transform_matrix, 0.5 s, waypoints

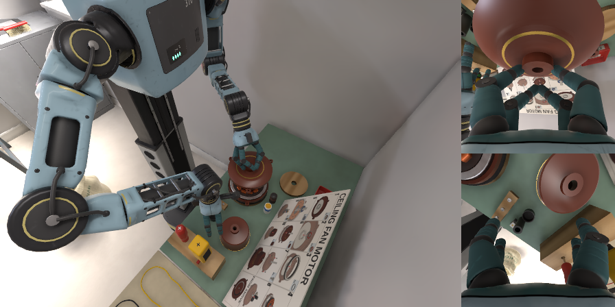R 290 -237 890, 0 0 -100, 56 -83 -1, 112, tips 19 -66 131, 19 66 131, -19 66 131, -19 -65 131. L 352 -49 970, 48 -40 -78, 66 75 1, 39, tips 19 27 130, 19 -28 131, -19 -4 130, -19 6 130. Base. Camera 475 -452 1583, -28 54 -79, 90 43 -2
right matrix: 0.830 0.557 -0.003 0.290 0.557 -0.830 0.004 -0.237 0.000 -0.005 -1.000 0.890; gripper: 0.112; thumb: 0.019 -0.066 0.131; index: 0.019 0.066 0.131; middle: -0.019 0.066 0.131; ring: -0.019 -0.065 0.131
left matrix: -0.586 0.656 0.475 0.352 0.517 0.755 -0.403 -0.049 -0.623 0.010 -0.782 0.970; gripper: 0.039; thumb: 0.019 0.027 0.130; index: 0.019 -0.028 0.131; middle: -0.019 -0.004 0.130; ring: -0.019 0.006 0.130
base: 0.000 0.000 0.000

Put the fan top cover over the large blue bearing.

right matrix: 0.830 0.557 -0.002 0.290 0.557 -0.830 0.005 -0.237 0.000 -0.005 -1.000 0.890; gripper: 0.111; index: 0.019 0.065 0.131; ring: -0.019 -0.066 0.131
left matrix: -0.601 0.642 0.475 0.352 0.506 0.766 -0.396 -0.050 -0.619 0.002 -0.786 0.913; gripper: 0.024; thumb: 0.019 0.006 0.123; index: 0.019 0.005 0.118; middle: -0.019 0.025 0.111; ring: -0.019 -0.022 0.111
